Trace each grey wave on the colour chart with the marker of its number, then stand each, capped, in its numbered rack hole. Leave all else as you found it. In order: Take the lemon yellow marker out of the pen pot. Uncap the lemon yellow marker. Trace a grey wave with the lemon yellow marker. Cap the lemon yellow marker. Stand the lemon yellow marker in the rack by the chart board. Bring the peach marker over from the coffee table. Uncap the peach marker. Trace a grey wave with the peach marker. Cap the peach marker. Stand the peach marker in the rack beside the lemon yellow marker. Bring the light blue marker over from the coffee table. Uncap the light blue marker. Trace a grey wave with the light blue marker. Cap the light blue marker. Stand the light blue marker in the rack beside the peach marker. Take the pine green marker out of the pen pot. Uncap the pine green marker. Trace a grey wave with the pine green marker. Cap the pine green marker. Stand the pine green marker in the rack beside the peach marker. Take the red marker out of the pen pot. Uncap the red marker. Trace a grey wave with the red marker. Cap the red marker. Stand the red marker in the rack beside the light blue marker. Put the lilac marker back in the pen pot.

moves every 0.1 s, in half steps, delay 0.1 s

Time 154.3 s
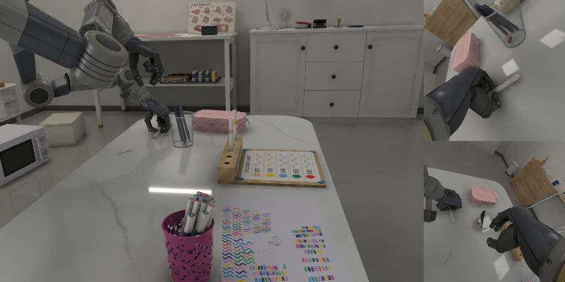C519 R444544528502600499585499553023t515528624i524566625m506566625r490540566l479539559e436518441 L444601574499600500401499514000t518465605i519444607m507456569r490460561l479461556e351550544

Lm500500497l500500498
L500494500m500500497r500499497l500499498
L499486498500502500500
L499472498501510498500i501507496m500499497l500499498
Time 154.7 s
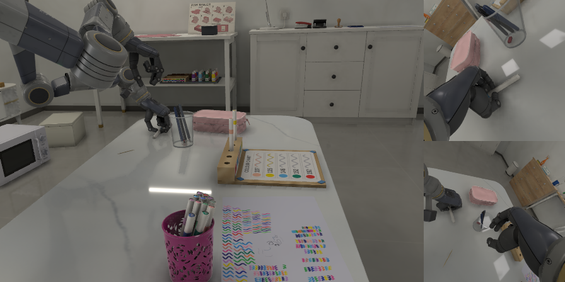C519 R444544528502600499585499553023t515528624i524566625m506566625r490540566l479539559e436518441 L444601575499600500401499514000t518465606i519444607m507456565r490459558l479460553e351550544

L499462498501520498500r499499499
L499468498500534500500e507478550
L501482498500546500500
L499500498500548500500r500499499l500499499
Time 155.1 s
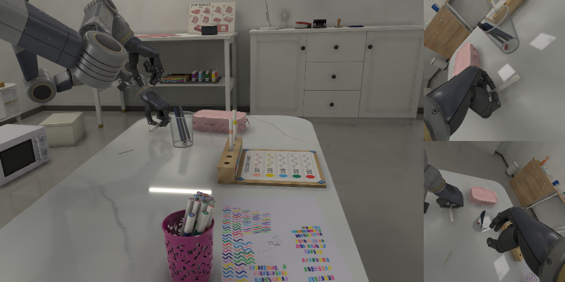C519 R444544528502600499585499553023t515528624i524566625m506566625r490540566l479539559e436518441 L444594574500600500406500533000t518465606i519444607m507455563r490458557l478460552e352548549

L499512498500546500500
L499524498500534500500
L499530498500520500500
L499524498500510500500
